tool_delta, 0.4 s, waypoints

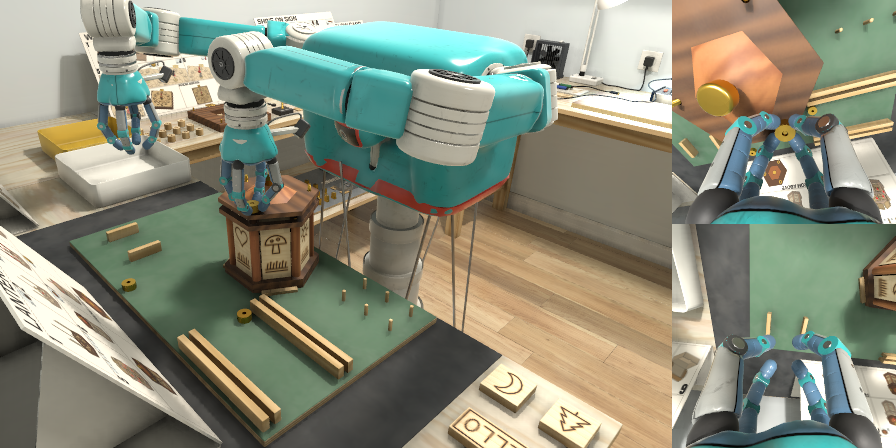R -355 318 871, 1 100 1, 12 1 -99, 30, tips 0 -22 123, 21 0 123, 0 22 123, -21 0 123. L -122 352 711, 1 100 0, 96 -1 -28, 18, tips 0 16 123, 15 0 123, 0 -15 123, -17 0 124. Base. Camera 524, 1 48 88, 100 -2 0

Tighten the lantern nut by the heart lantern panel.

R500500500500500500501t500500501i500500501m500500500r500500500 L500500500500501428507t500503500i504500500m500497500r498500500 B499500500
